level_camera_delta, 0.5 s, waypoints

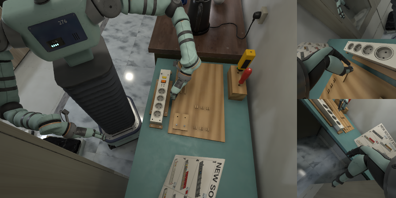R -322 710 226, 0 100 0, 99 0 -10, 81, tips 13 -10 103, 18 89 104, 3 90 105. L 69 730 434, -2 100 -4, 58 5 81, 1, tips 12 -29 104, 13 -48 105, 5 -37 61. Base. Camera 819, -8 86 50, 100 9 0

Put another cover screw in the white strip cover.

R500500500500500500500t500500500 L485501616501572501499t500498500i500501500m500500500 B500500500
